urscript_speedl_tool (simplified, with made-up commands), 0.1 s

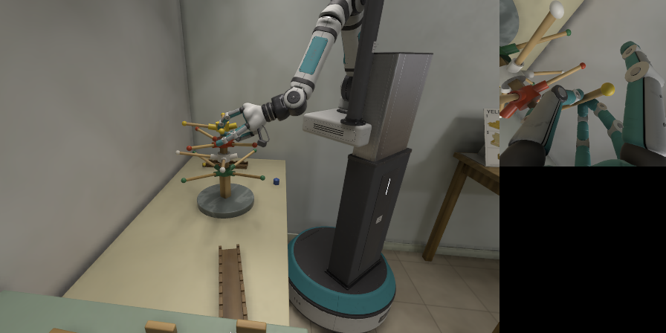R -90 217 786, -92 38 8, -36 -92 16, 7, tips 0 -11 145, 89 -29 145, 6 9 146, -7 10 145, -89 -29 145. Base. Camera 576, 0 41 91, 100 0 0

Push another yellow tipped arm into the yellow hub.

speedl(in_tool([-0.042, -0.012, 0.002, 0.00, 0.00, 0.00]), a=5)
rq_move(225)
set_thumb([0.000, 0.000, 0.000])
set_index([0.000, 0.000, 0.000])
set_middle([0.000, 0.000, 0.000])
set_ring([0.000, 0.000, 0.000])
set_little([0.000, 0.000, 0.000])
set_base([0.000, 0.000, 0.00])
